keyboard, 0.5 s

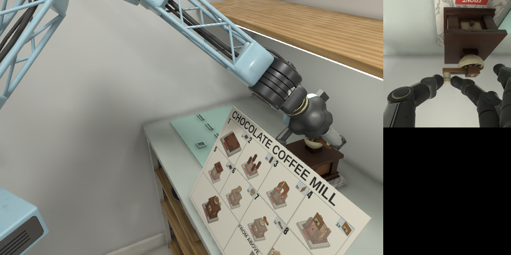R 324 461 653, 62 73 29, -37 -6 93, 12, tips 0 -19 175, 30 95 176, 0 16 177, -30 95 176. Base. Camera 1438, -4 52 85, 100 8 0

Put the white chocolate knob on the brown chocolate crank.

> z4 thumb 0 -8 2 middle 0 12 4
